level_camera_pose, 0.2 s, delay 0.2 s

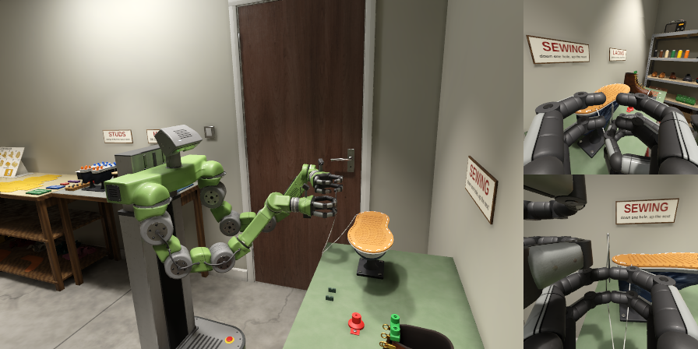R 272 442 1181, 95 0 -31, -31 0 -95, 0, tips 18 -8 130, 18 5 130, -18 6 130, -18 -6 130. L 264 369 1209, 26 0 -97, -97 0 -26, 12, tips 18 14 131, 18 -14 130, -18 -14 131, -18 14 131. Base. Camera 1444, -1 24 97, 100 5 0
R568611545595500469469500405000t500500500i500500500m500500500r500500500 L566592552526500403403500474012t500500500i500500500m500500500r500500500 B500500500

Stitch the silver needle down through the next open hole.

Rt500502499i500495497m500495497r500505497
